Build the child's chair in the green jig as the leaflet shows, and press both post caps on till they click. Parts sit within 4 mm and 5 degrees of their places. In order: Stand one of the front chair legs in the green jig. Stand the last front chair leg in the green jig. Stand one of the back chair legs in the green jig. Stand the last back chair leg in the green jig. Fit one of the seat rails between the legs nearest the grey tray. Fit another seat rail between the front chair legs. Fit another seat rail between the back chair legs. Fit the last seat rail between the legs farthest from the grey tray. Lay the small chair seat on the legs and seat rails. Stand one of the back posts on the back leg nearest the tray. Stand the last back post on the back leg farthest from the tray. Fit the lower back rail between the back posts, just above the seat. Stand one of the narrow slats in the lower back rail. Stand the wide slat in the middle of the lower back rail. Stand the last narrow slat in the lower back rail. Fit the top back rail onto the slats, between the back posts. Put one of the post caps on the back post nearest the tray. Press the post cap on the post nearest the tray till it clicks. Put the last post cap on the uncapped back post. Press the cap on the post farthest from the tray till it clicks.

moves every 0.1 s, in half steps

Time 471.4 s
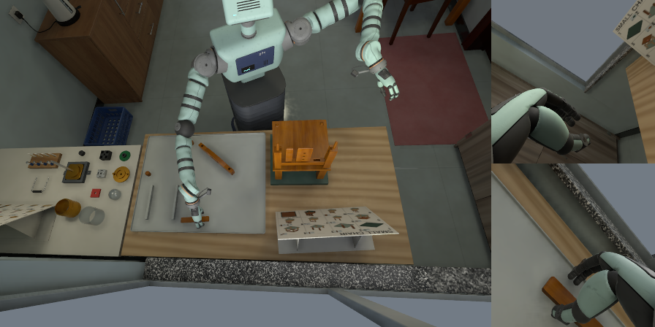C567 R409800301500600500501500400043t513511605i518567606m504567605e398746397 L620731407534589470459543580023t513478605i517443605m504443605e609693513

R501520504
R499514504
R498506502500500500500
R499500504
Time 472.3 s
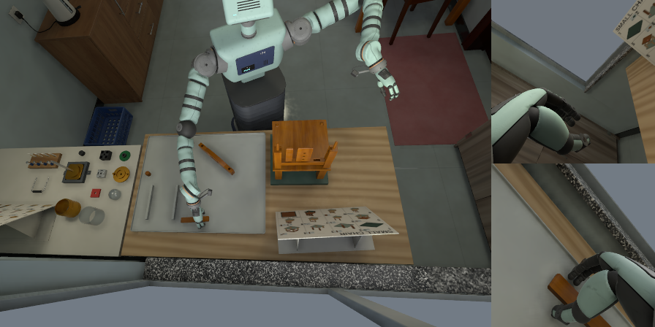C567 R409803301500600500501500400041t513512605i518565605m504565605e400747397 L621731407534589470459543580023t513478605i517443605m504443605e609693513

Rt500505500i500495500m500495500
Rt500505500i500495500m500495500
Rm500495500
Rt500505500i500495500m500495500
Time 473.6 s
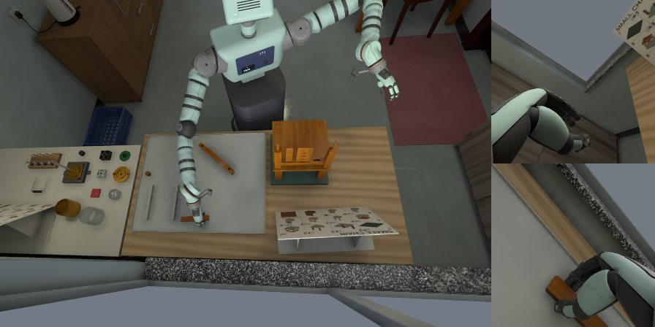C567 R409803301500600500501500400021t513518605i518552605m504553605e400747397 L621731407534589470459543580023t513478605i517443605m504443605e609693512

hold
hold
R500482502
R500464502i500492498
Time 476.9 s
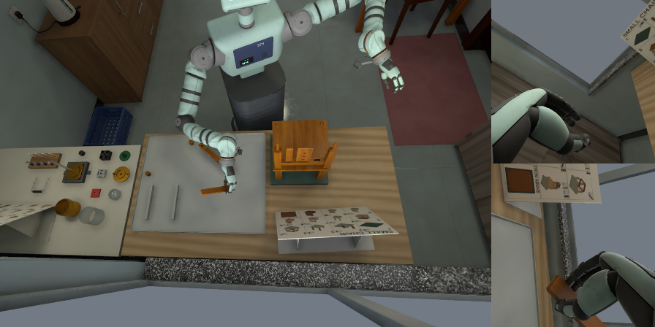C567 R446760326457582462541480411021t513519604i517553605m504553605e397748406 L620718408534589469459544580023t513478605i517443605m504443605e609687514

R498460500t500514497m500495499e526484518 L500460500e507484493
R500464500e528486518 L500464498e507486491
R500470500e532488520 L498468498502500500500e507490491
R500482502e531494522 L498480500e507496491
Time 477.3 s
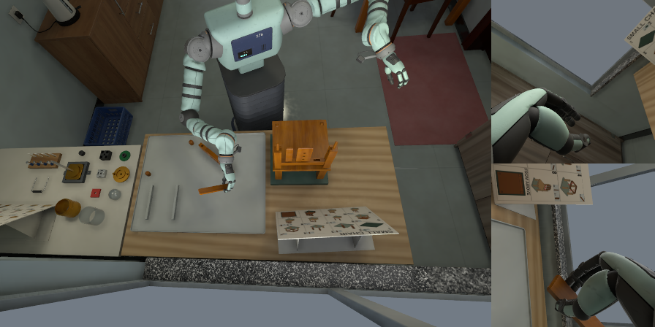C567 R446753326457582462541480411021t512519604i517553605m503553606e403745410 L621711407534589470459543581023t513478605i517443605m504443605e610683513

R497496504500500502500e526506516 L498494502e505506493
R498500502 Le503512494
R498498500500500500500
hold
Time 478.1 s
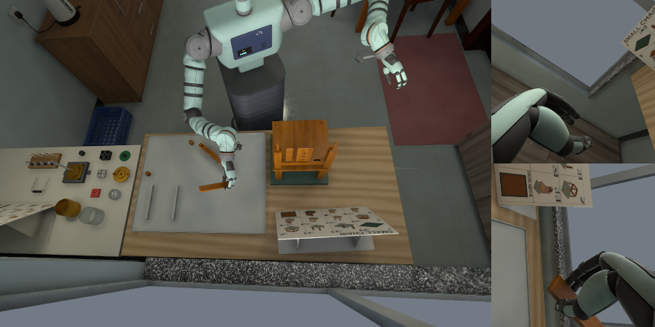C567 R447753328456581461542480411021t512519604i517553605m503553606e406747413 L618711406533590470460542582029t513481605i517439605m504440605e611684511

R522468565492490513500 L432476479505516507500
R527462582489488519500 L415470473507522509500
R536456592487486522500 L403466469509526509500
R548454595484484526500 L398466466511528510500
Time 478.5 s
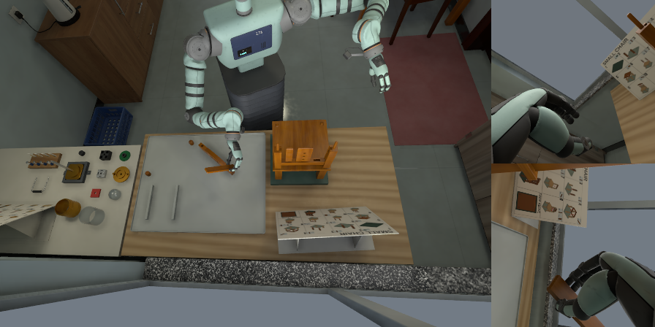C567 R455744347449569448554479419021t512519604i517553605m503553606e407752418 L598705399522593472473534590033t513483605i517438605m504438605e612688501

R556454592482482530500 L396466466511528510500
R565456587482482532500e536506499 L396464464509528509500
R572458582481480534500e546500490 L396464464509528509500
R579458575479478536500e552494485 L396464466509528511500
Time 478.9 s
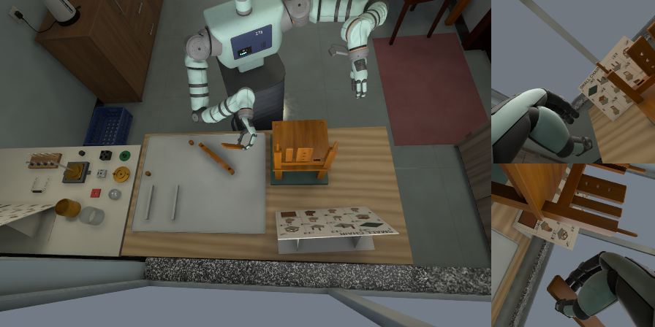C567 R470734365444546431571484431021t512519604i517553605m503553606e415754419 L574698391509597476491525597033t513483605i517438605m504438605e609690482

R584460568479478536500e557488479 L394466466509528511500
R591462558477476537500 L394466466509528509500
R597466547477474539500 L396466466509528509500
R601472531477474537500 L396464466509528511500
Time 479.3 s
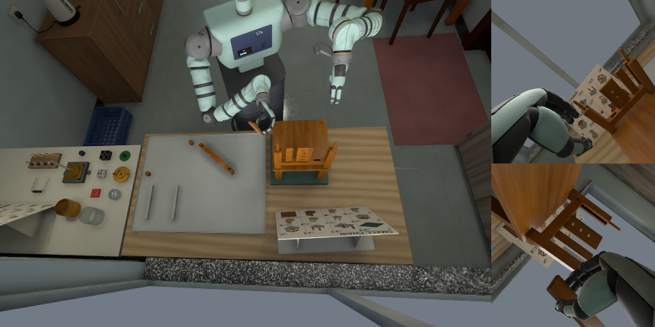C567 R491726376449517416585495448021t512519604i517553605m503553606e428750414 L551691383498599483511517598033t513483605i517438605m504438605e601687464

R601480513477476535500e552442458 L396464464509528511500
R593486496482478532500e544436457 L396466464509526509500
R577492484484482526500t501513497m500494497e533440464 L398468466509526509500
R557496481489486519500 L411480470507522509500
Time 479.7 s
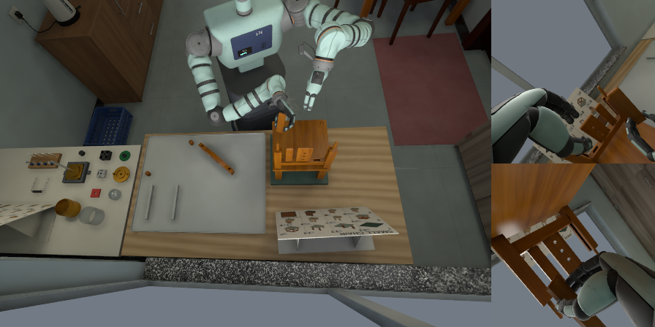C567 R510723374460495409591509459021t512519604i517553605m503553605e438738406 L528685375488599493530510595033t513483605i517438605m504438605e586682447

R540496485492490513500 L430500479503516508500
R525496491495492507500 L453516488501510506500
L478524495
R502496502500498502500 L494520499
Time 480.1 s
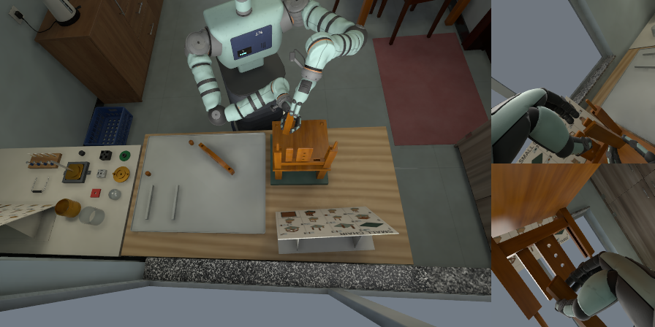C567 R515723372464490407592512463021t513519605i517553605m503553605e441733404 L520689372485599495536510593033t513483605i517438605m504438605e580684442

L498508502
hold
hold
L492512501500504498500
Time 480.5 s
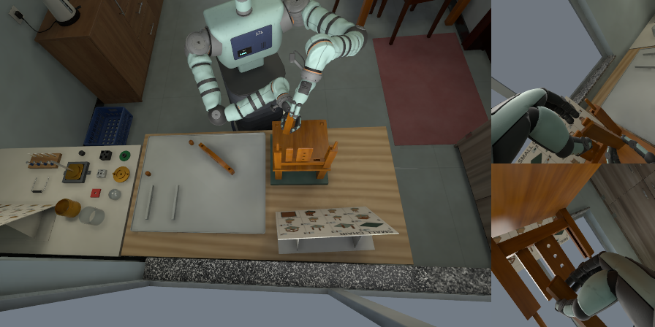C567 R515723372464490407592513463021t513519605i517553605m503553605e441733404 L519690372485599495536510593033t513483605i517438605m504438605e580685442

L486526502501508496500
L486532502
L490534501
L494528501
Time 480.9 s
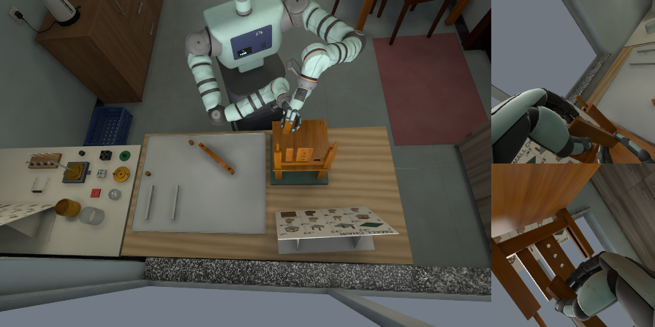C567 R515723372464490407592513463021t513519605i517553605m503553605e441733404 L517698372486599496539509592033t513483605i517438605m504438605e580689441

L496518501498502500500
R498496502
L498498502500500500500
hold
hold
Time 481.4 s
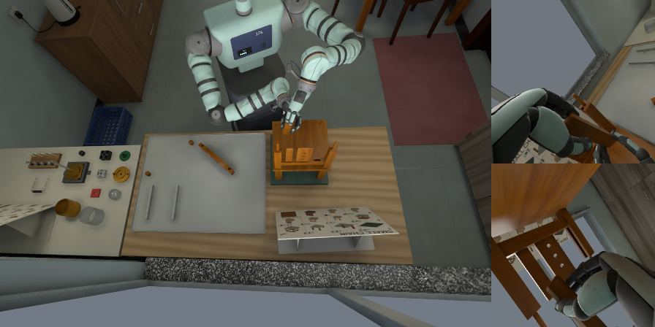C567 R515723372464490407592513463021t513519605i517553605m503553605e441733404 L517700372486599496539510591033t513483605i517438605m504438605e580691441

hold
Lt500496500i500503500m500502500
Lt500494500i500505500m500505500
Lt500494500
Lt500495500i500505500m500505500
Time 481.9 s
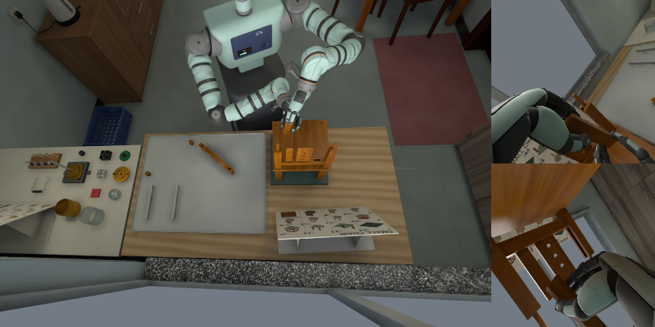C567 R515723372464490407592513463021t513519605i517553605m503553605e441733404 L517700372486599496539510591023t513478605i517442605m504442605e580691441

Lt500495500i500505500m500505500
Li500505500m500505500
Lt500496500i500505500m500505500
Lt500495500i500505500m500505500
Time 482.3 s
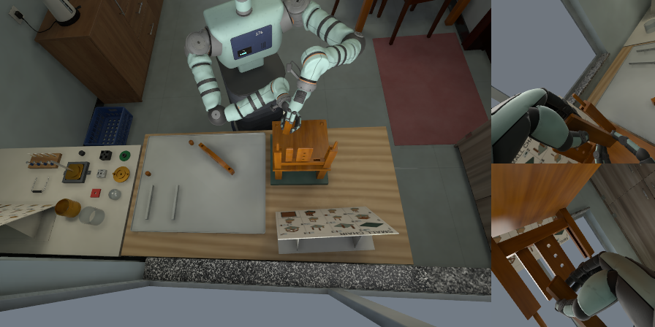C567 R515723372464490407592513463021t513519605i517553605m503553605e441733404 L517700372486599496539510591013t513473605i517448605m504448605e580691441

Li500505500m500505500
Rt499513497i500491497 Lt499495500i500505500m499505500
Lt499495500i500506500m499505500
Lt499500500i500506500m500503500
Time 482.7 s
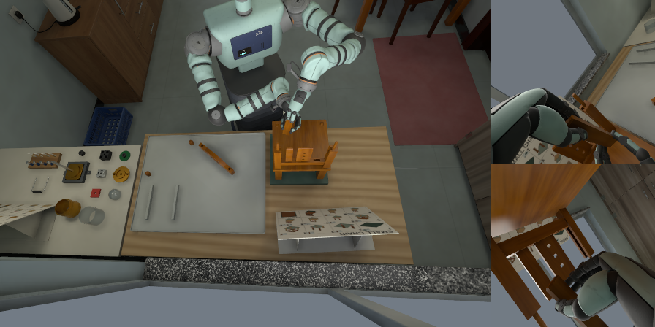C567 R515723372464490407592513463021t512519605i518552605m503553605e441733404 L517700372486599496539510591005t512470605i517453606m503453606e580691441

Lt501495498i500503499m500501499
Lt501490496i500504497m501501498
Lt502486495i500505497m500502498
Lt501488496
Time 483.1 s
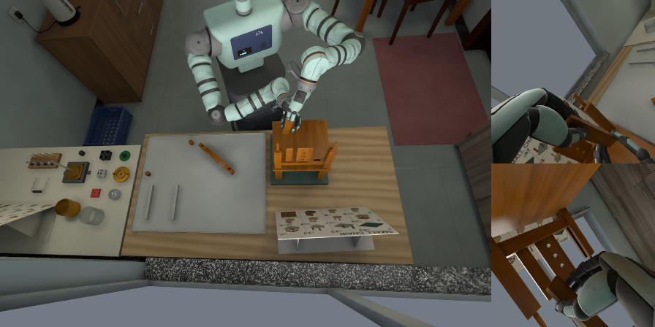C567 R515723372464490407592512463021t512519604i518552605m503553605e441733404 L517700372486599496539510591004t513469604i518452605m503452605e580691441

Li499508497m500504498
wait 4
L497498504
hold
hold
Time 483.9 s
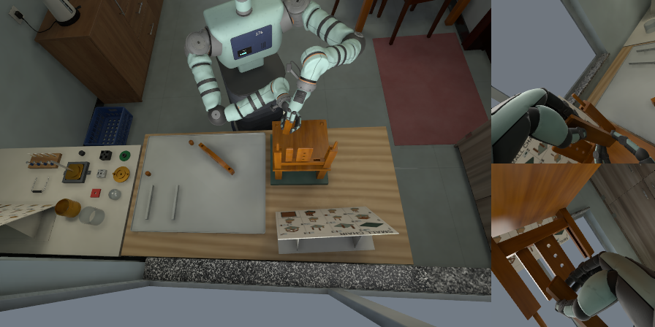C567 R515723372464490407592512463021t512519605i518552605m503553605e441733404 L517700372486599496539510591004t513469604i517453605m503452605e580691441

Rt500510498i500494498m501496499
Rt500503500i500498500m500499500
Rt500499500i500501500m500501500
Rt500499500i500501500
Rt500499500i500502500m500502500
Rt500498500i500503500m500503500
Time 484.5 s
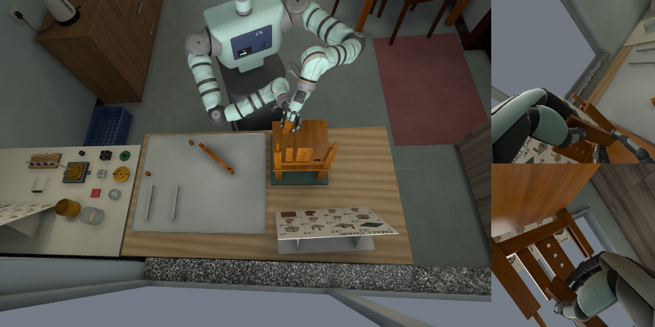C567 R515723372464490407592513463025t512516605i518554605m503554605e441733404 L517700372486599496539510591004t513469604i517453605m503452605e580691441

Rt500495500i500507500m500507500
Rt500493500i500511500m500511500
Rt500496500m500510500
Rt500499500i500506500
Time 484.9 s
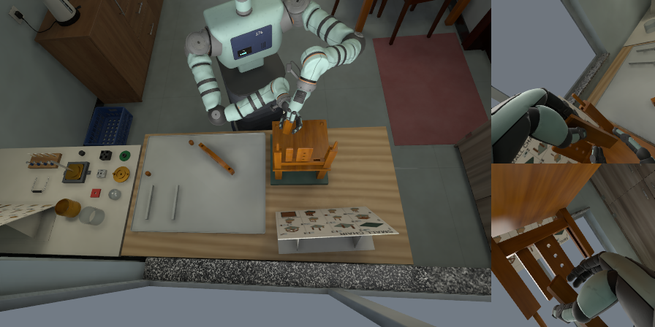C567 R515723372464490407592513463040t512511605i518564605m503564605e441733404 L517700372486599496539510591004t513469604i517453605m503452605e580691441

hold
Ri500501500
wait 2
R499498504
R504498515
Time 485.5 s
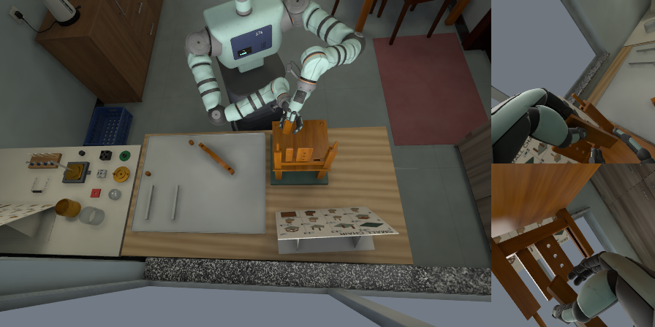C567 R515723373464490407592513463042t512512605i518566605m503567605e441733404 L517700372486599496539510591004t513469604i517453605m503452605e580691441

R508500527
R511500536
R515500542
R511500536
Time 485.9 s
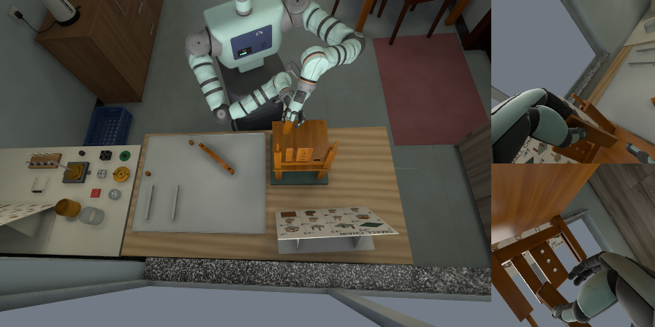C567 R518724380464490407592513463042t512512605i518566605m503567605e445737407 L517700372486599496539510591004t513469604i517453605m503452605e580691441

R507500525
R502500514 L498496502
hold
hold
hold
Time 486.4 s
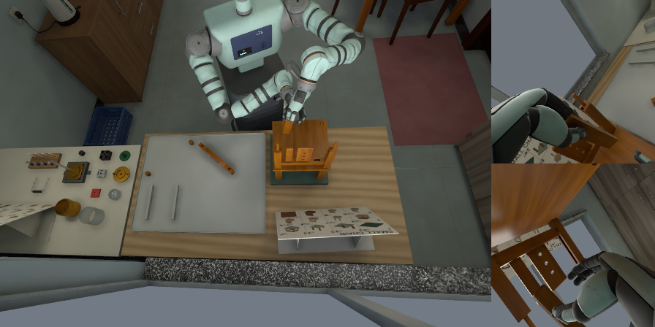C567 R519724383464490407592513463042t512512605i518566605m503567605e447738409 L517700372486599496539510591004t513469604i517453605m503452605e580691441

R504498517 L498482512500498500500
R509498536e520508513 L499464524500496498500
R509492554504502497500e531518526 L501442538501494496500
R502480561509506491500e537528541 L507428541503488496500m500503500
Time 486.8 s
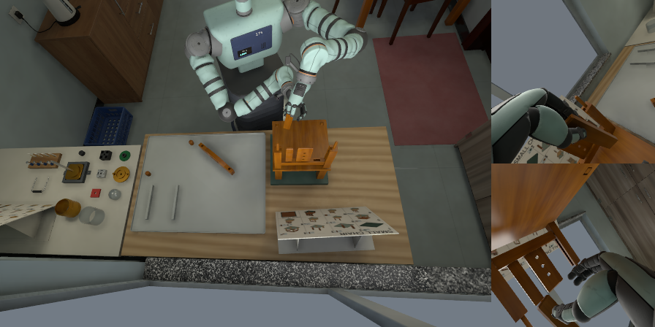C567 R521724389464492407592512463042t512512605i518566605m503567605e451741413 L517693377487599495537509593004t513469604i517453605m503452605e581685443

R469456536518514484500e527528542 L532438514505478493500
R435434502525520477500 L557464477508470489500
R418430477528522473500e511514522 L562504444506472489500
R410436464528522473500e511500506 L559538423503478490500
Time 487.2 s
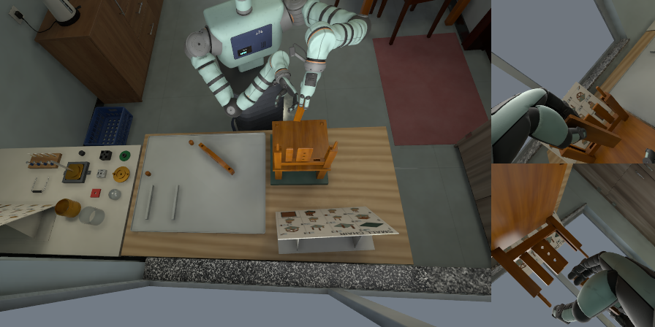C567 R512714393454511412589507455042t512512605i518566605m503567605e456746420 L526684375493600497521504598004t513469604i517453605m503452606e581677444

R407444457526524471500e507492495 L553558416503482492500
R407450455524524469500e505488491 L547566419503486494500
R405458455522524469500e500488488 L538568426501490496500
R401464455520524468500e498488488 L533570434499492496500
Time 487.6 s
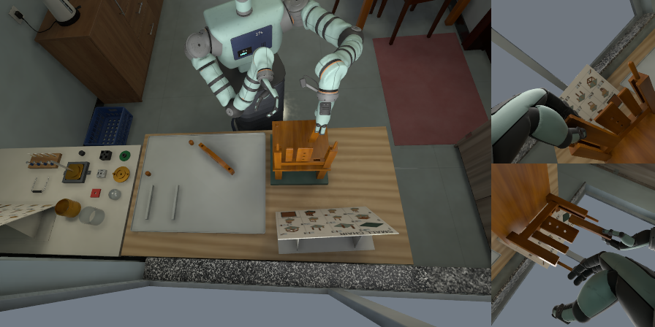C567 R489704382446543428579497439042t512512605i518566605m503567605e457744419 L539700355498600501508499600004t513469604i517453605m503452606e575684438

R399468454517522466500e498490488 L523566451m501504498
R399476452515522466500e496490487 L512562469499498496500
R399482452513522465500e490488481 L506548485498498498500
R397484452511522465500e479484473 L501532496
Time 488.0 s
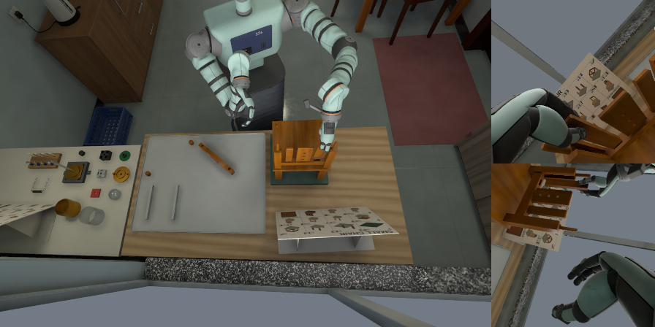C567 R467700372450566443566487426042t512512605i518566605m503567605e458742417 L543713347500600501505499600004t513469604i517453605m504453606e571690436

R395488454506522467500 L498516502
R395490456504524466500
R395496454503522464500
R397502454501522464500e428498468 L499498504
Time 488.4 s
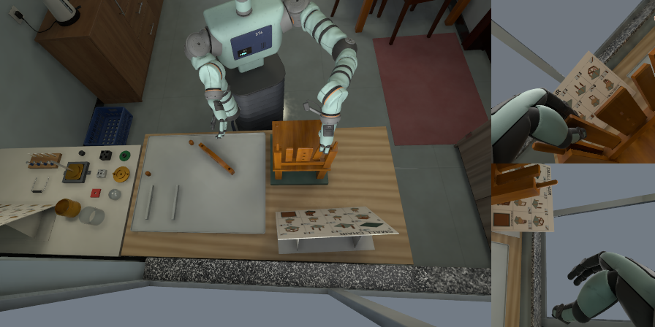C567 R445700361462581455548476416042t512512605i518566605m503567605e452739411 L543715347500600500505500600004t513469604i517453605m504453606e572692436

R399508452499522466500e405508471
R400516450496520467500e396516480
R406522451496518469500e396524496
R417526455494516471500e402526509
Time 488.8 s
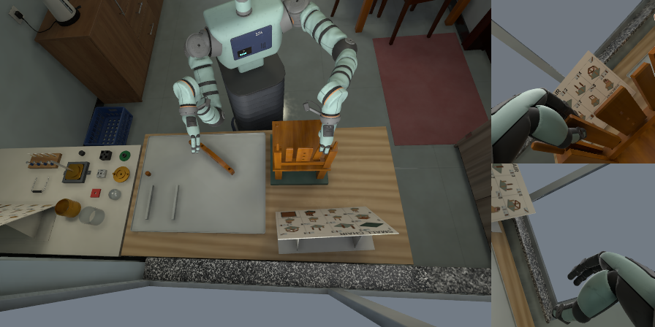C567 R424705350477589459527466410042t512512605i518566605m503567605e432742407 L543716347500600500505500600004t513469604i517453605m504453606e572692436

R432524463491514477500
R448522469492512481500
R463514477494508485500
R476508487495506491500
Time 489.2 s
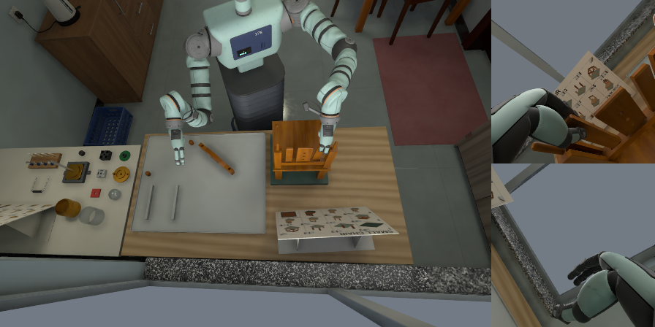C567 R412710342487590457514459410042t512512605i518566605m503567605e419746410 L543715347500600500505500600004t513469604i517453605m504453606e572692436

R489502494
hold
hold
hold
hold
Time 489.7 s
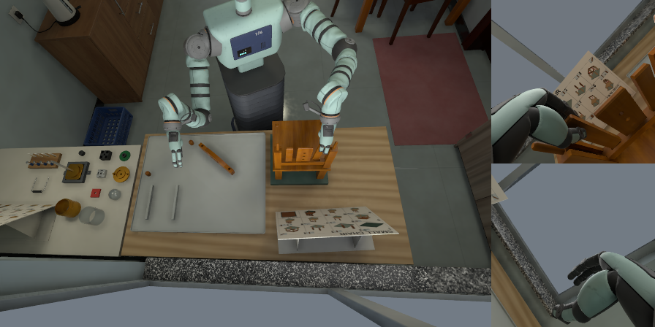C567 R410711341488589457512458410042t512512605i518566605m503567605e418747411 L543715347500600500505500600004t513469604i517453605m504453606e572692436

hold
R503496504 L501496504
L503496504t502490497m500504498
hold
hold
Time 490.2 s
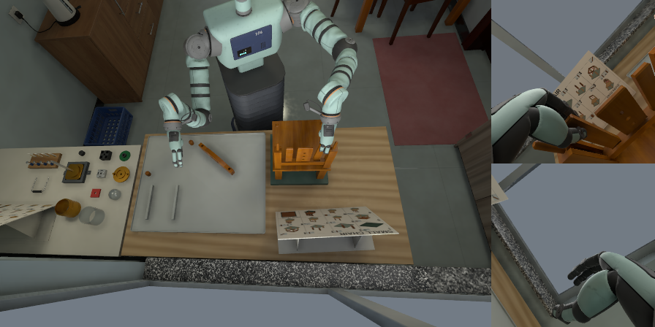C567 R411711341488589456512458410042t512512605i518566605m503567605e418747411 L543715347500600500505500600004t513469604i517453605m504453605e572692436

R501496504
hold
L499500504498504498500
L499502504497506496500
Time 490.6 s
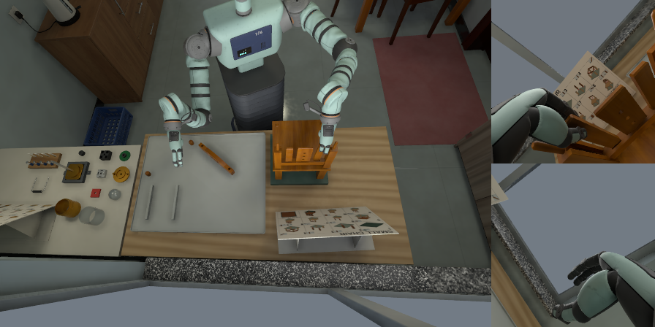C567 R411711342488589457512458410042t512512605i518566605m503567605e418747411 L543716347501600499507501600004t513469604i517453605m504453605e572692436

L499502504497506496500
L499500504497506496500
hold
L499498504
hold
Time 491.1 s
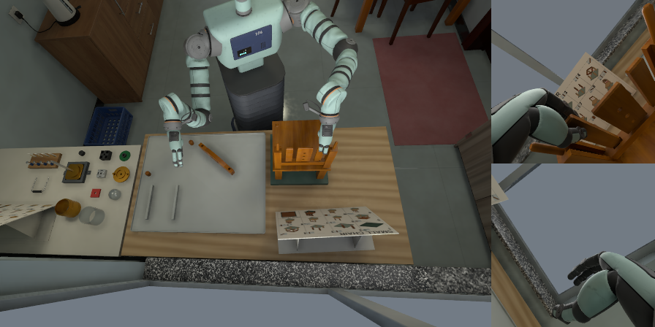C567 R411711342488589457512458410042t512512605i518566605m503567605e418747411 L543717347503600497510502599004t513469604i517453605m504453605e573693437

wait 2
L502502502
L502506502500502500500
L499506504
L499506504
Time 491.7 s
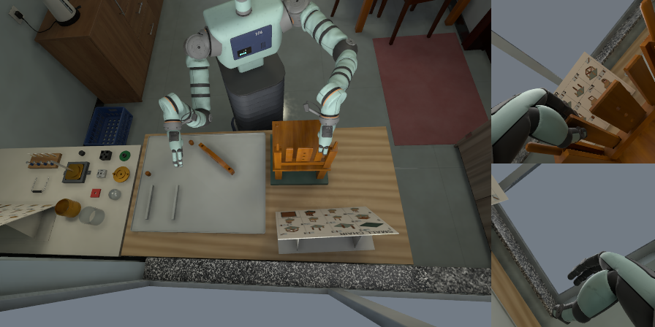C567 R411711342488589457512458410042t512512605i518566605m503567605e418747411 L543718347503600498511502599004t513469604i517453605m504453605e573694437

L501506504
L501506504
L502506502
L500508502
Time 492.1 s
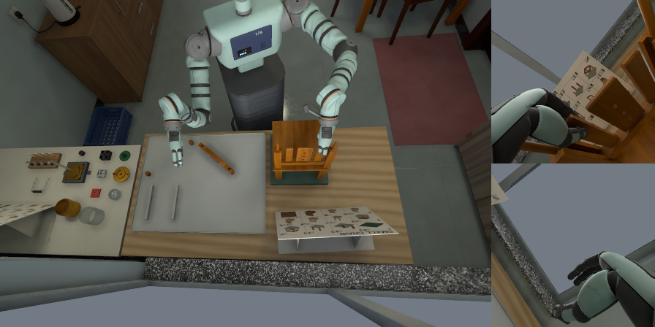C567 R411711342488589457512458410042t512512605i518566605m503567605e418747411 L543720347504600498511502599004t513469604i517453605m504453605e574695437

L499508504
L501508504
L501506504
L501506504
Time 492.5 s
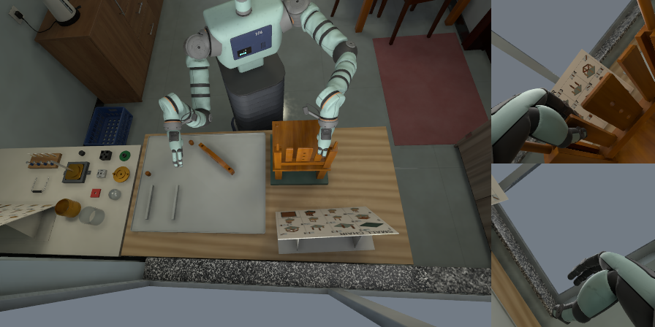C567 R411711342488589457512458410042t512512605i518566605m503567605e418747411 L543723347503600498511502599004t514469604i517453605m504453605e574696437

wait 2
Lt500493498i500506498m500503499
Lt500497499i500502499m500501499
Lt500501500i500499500m500499500
Lt500501500i500498500m500498500
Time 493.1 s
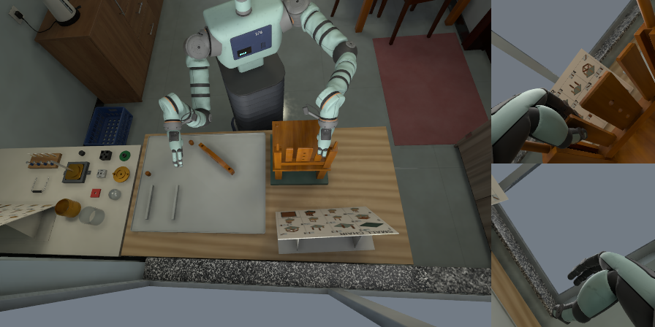C567 R411711342488589457512458410042t512512605i518566605m503567605e418747411 L543723347503600498511502599006t513470605i517452605m504452605e574697437

Lt500502500i500498500m500498500
Lt500502500i500498500m500497500
Lt500505500i500495500m500494500
Lt500507500i500493500m500492500
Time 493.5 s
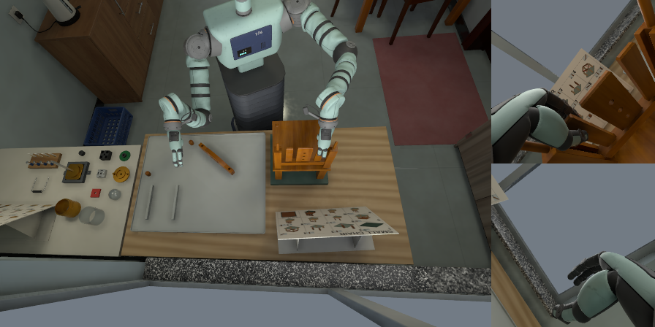C567 R411711342488589457512458410042t512512605i518566605m503567605e418747411 L543723347503600498511502599013t513474605i517448605m504448605e574697437

hold
hold
hold
hold
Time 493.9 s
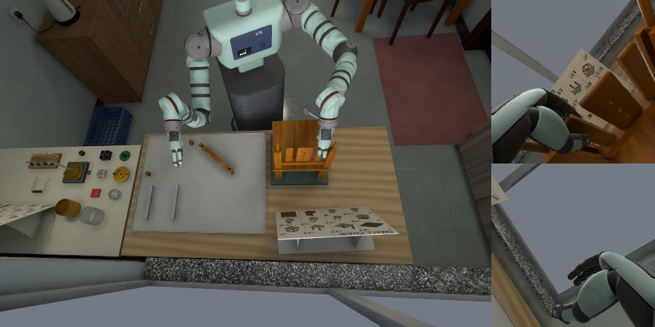C567 R411711342488589457512458410042t512512605i518566605m503567605e418747411 L543723347503600498511502599023t513478605i517443605m504443605e574697437

hold
hold
hold
hold
L500494502
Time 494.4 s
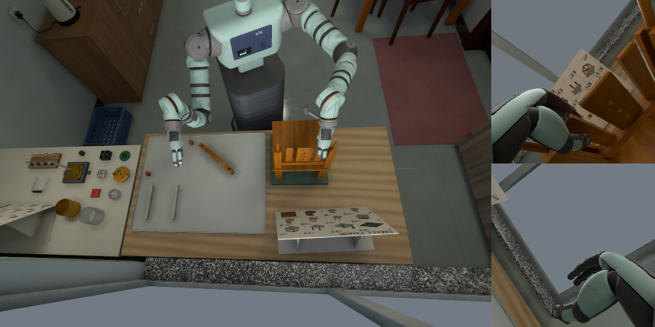C567 R411711342488589457512458410042t512512605i518566605m503567605e418747411 L543723347503600498511502599023t513478605i517443605m504443605e574697437

L499480504
L499462504
L499446504
L497440506
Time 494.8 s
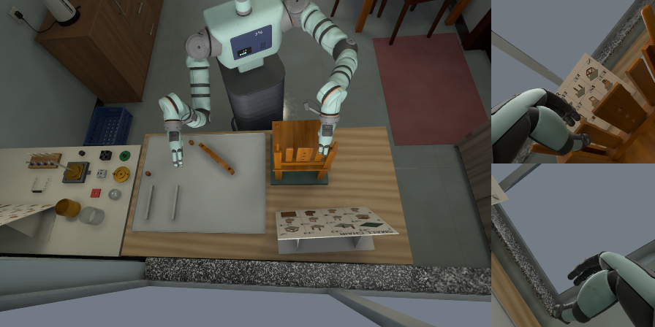C567 R411711342488589456512458410042t512512605i518566605m503567605e418747411 L543714347503600498511502599023t513478605i517443605m504443605e573693436

L497448506
L499462504
R502496502 L499480504
hold
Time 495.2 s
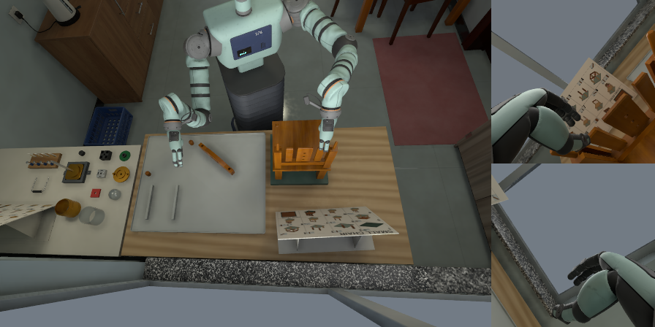C567 R411711342488589457512458410042t512512605i518566605m503567605e418747411 L543708347503600498511502599023t513478605i517443605m504443605e571688436

hold
hold
R502508512501504494500t500501500i500499500m500499500 L503496521500500502500
R505526521502508488500 L507492541500498502500
R510544532503514480500 L510488564499498504500
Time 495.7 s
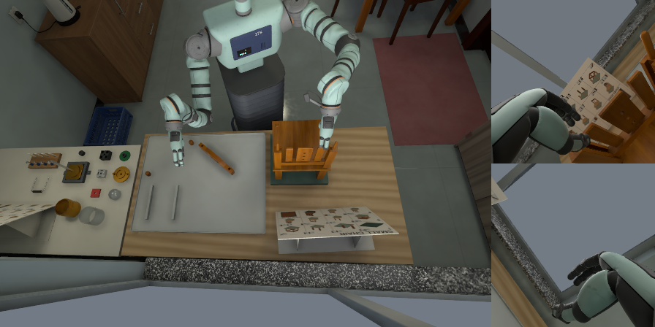C567 R411714343491590457507458410041t512512605i518566605m503566605e420749413 L543708351503600497511502599023t513478605i517443605m504443605e576689438

R513558542504520472500 L511488584499498504500
R514572550504524468500e501560567 L515486603499498504500
R513584556507526465500e470566587 L517484613499496506500
R513588556507524463500e463560598 L519484614499494506500
